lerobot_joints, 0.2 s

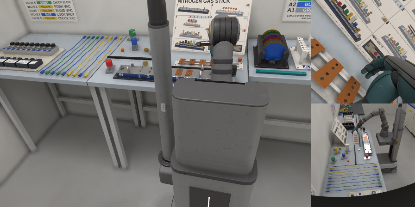R joints -3 12 5 107 -14 23 19, 542 59 893, 3 0 -100, 100 -1 3, 66, tips 13 0 104, 18 79 105, 3 79 106. Torso joints 428. Base. Camera -615 -11 1509, 74 27 -62, 27 -96 -9
{"j1.pos": -2.8, "j2.pos": 11.6, "j3.pos": 4.7, "j4.pos": 107.3, "j5.pos": -14.2, "j6.pos": 23.4, "j7.pos": 18.6, "grip.pos": 82, "thumb_x.pos": 12.7, "thumb_y.pos": -0.1, "thumb_z.pos": 104.2, "index_x.pos": 18.0, "index_y.pos": 78.8, "index_z.pos": 105.2, "middle_x.pos": 3.4, "middle_y.pos": 78.9, "middle_z.pos": 105.6, "t1.pos": 427.6, "forward.pos": 0.0, "left.pos": 0.0, "turn_left.pos": 0.0}

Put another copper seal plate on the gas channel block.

{"j1.pos": -3.1, "j2.pos": 11.5, "j3.pos": 4.6, "j4.pos": 107.5, "j5.pos": -14.5, "j6.pos": 23.4, "j7.pos": 19.0, "grip.pos": 83, "thumb_x.pos": 12.5, "thumb_y.pos": -0.1, "thumb_z.pos": 104.2, "index_x.pos": 18.0, "index_y.pos": 79.0, "index_z.pos": 105.2, "middle_x.pos": 3.4, "middle_y.pos": 79.1, "middle_z.pos": 105.6, "t1.pos": 427.7, "forward.pos": 0.0, "left.pos": 0.1, "turn_left.pos": 0.0}
